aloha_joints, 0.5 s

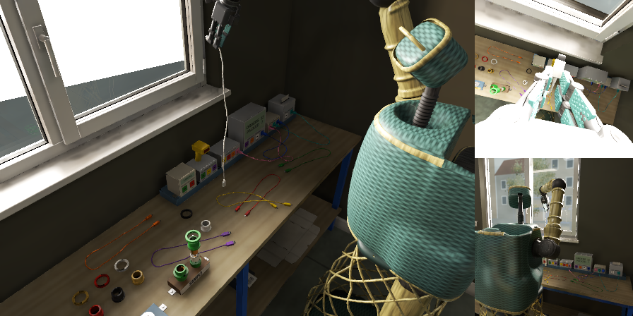R joints 155 -1 47 73 -35 -71 46, 758 144 763, 42 1 -91, 3 -100 0, 16. Torso joints 787. Camera -108 1064 1162, 51 -62 -59, -77 -64 1
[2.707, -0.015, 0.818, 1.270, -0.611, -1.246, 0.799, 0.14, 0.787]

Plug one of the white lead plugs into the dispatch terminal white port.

[2.707, -0.016, 0.818, 1.269, -0.611, -1.246, 0.799, 0.00, 0.787]
